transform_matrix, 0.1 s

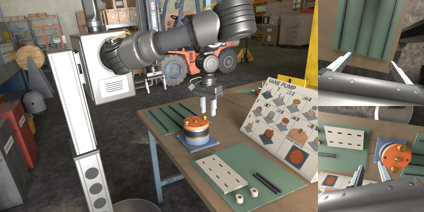R 385 -329 197, 1 1 -100, -24 97 0, 40. L 427 263 148, -2 -25 -97, -100 9 -1, 110. Base. Camera -148 -1005 575, 39 85 -37, 89 -45 -11
right matrix: -0.970 -0.242 0.008 0.385 -0.242 0.970 0.005 -0.329 -0.009 0.003 -1.000 0.197; gripper: 0.040
left matrix: -0.093 -0.996 -0.018 0.427 -0.965 0.094 -0.246 0.263 0.246 -0.005 -0.969 0.148; gripper: 0.110
base: 0.000 0.000 0.000

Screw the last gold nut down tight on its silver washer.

right matrix: -0.971 -0.241 0.004 0.383 -0.241 0.971 0.000 -0.335 -0.004 -0.001 -1.000 0.196
left matrix: -0.092 -0.996 -0.019 0.428 -0.965 0.094 -0.246 0.264 0.247 -0.005 -0.969 0.148
